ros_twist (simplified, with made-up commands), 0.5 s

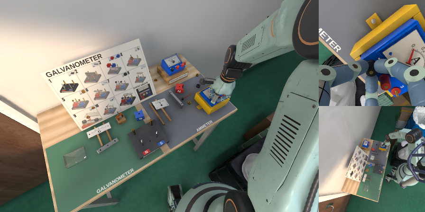R 425 -88 90, 0 0 -100, 76 -65 0, 11, tips 0 -14 146, 12 6 146, -12 7 145. Base. Camera 40 206 677, 53 -4 -85, -7 -100 0

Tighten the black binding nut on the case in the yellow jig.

twist: {linear: {x: 0.001, y: 0.001, z: -0.001}, angular: {x: 0.00, y: 0.00, z: -2.25}}
gripper: {position: 0.000}
thumb: {thumb_x: 0.000, thumb_y: 0.000, thumb_z: 0.000}
index: {index_x: 0.000, index_y: 0.000, index_z: 0.000}
middle: {middle_x: 0.000, middle_y: 0.000, middle_z: 0.000}
cmd_vel: {linear: {x: 0.000, y: 0.000}, angular: {z: 0.000}}
